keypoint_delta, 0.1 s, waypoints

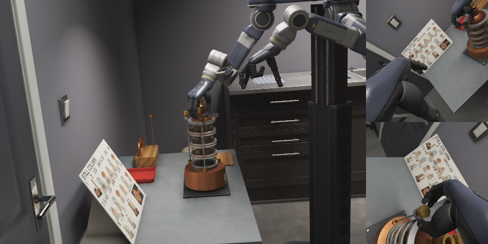R 42 420 1757, 1 100 1, -81 1 -59, 32, tips 15 24 124, 24 70 125, 6 71 125, -10 40 66, -22 39 59. L 239 261 1466, 0 100 0, 96 0 -28, 96, tips 15 12 123, 24 -106 124, 6 -106 125, -10 -41 66, -21 -39 60. Base. Camera 753, -2 24 97, 100 8 0

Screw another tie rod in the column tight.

R499500501463500515533500481t500500500i500500500m500499500r500501500l500500500 L500501499500499500499499498t500500499i500500500m500500500r500500499l500500500 B500500500
